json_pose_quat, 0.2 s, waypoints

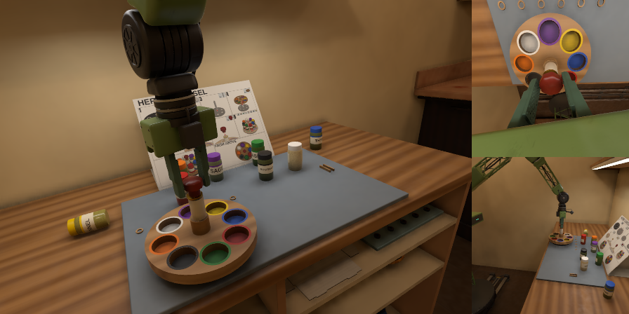R 912 191 150, 0 0 -100, 22 -98 0, 41. Base. Camera 512 274 372, 84 -37 -39, -44 -89 -11
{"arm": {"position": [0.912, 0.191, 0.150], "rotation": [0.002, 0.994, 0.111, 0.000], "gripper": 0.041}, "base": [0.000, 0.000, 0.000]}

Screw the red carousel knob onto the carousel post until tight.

{"arm": {"rotation": [0.002, 0.994, 0.108, 0.000], "gripper": 0.001}}
